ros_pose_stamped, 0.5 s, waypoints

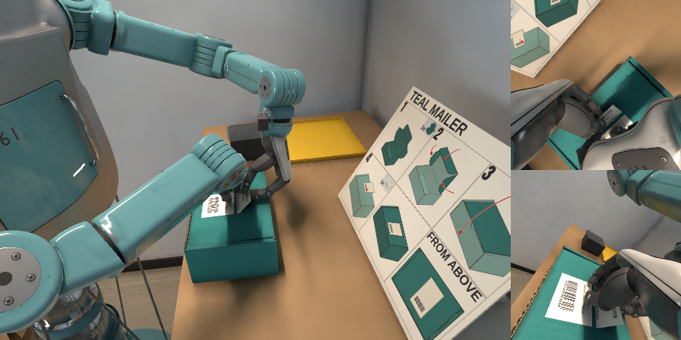R 366 180 102, -17 22 -96, -1 97 22, 15, tips 15 36 122, 21 65 126, 5 66 125. L 410 179 111, -72 -25 -65, -64 -13 75, 0, tips 15 -38 124, 20 -52 124, 3 -52 125. Base. Camera 603 -369 512, -26 82 -52, 96 25 -9
right_pose: {position: {x: 0.3659, y: 0.1796, z: 0.1022}, orientation: {x: 0.013, y: -0.990, z: -0.112, w: 0.084}}
right_gripper: {position: 0.0149}
right_thumb: {thumb_x: 0.0147, thumb_y: 0.0358, thumb_z: 0.1222}
right_index: {index_x: 0.0213, index_y: 0.0653, index_z: 0.1257}
right_middle: {middle_x: 0.0046, middle_y: 0.0660, middle_z: 0.1252}
left_pose: {position: {x: 0.4100, y: 0.1786, z: 0.1106}, orientation: {x: 0.718, y: -0.558, z: -0.228, w: 0.348}}
left_gripper: {position: 0.0000}
left_thumb: {thumb_x: 0.0148, thumb_y: -0.0379, thumb_z: 0.1235}
left_index: {index_x: 0.0204, index_y: -0.0525, index_z: 0.1239}
left_middle: {middle_x: 0.0034, middle_y: -0.0520, middle_z: 0.1252}
base: {forward: 0.0000, left: 0.0000, turn_left: 0.000}

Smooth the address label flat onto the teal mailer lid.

right_pose: {position: {x: 0.3639, y: 0.1753, z: 0.0874}, orientation: {x: 0.012, y: -0.990, z: -0.106, w: 0.088}}
right_gripper: {position: 0.0433}
right_thumb: {thumb_x: 0.0155, thumb_y: 0.0070, thumb_z: 0.1263}
right_index: {index_x: 0.0213, index_y: 0.0655, index_z: 0.1258}
right_middle: {middle_x: 0.0046, middle_y: 0.0662, middle_z: 0.1252}
left_pose: {position: {x: 0.4113, y: 0.1791, z: 0.1126}, orientation: {x: 0.718, y: -0.558, z: -0.227, w: 0.348}}
left_gripper: {position: 0.0155}
left_thumb: {thumb_x: 0.0148, thumb_y: -0.0333, thumb_z: 0.1245}
left_index: {index_x: 0.0214, index_y: -0.0628, index_z: 0.1252}
left_middle: {middle_x: 0.0044, middle_y: -0.0645, middle_z: 0.1244}
base: {forward: 0.0001, left: 0.0000, turn_left: 0.000}
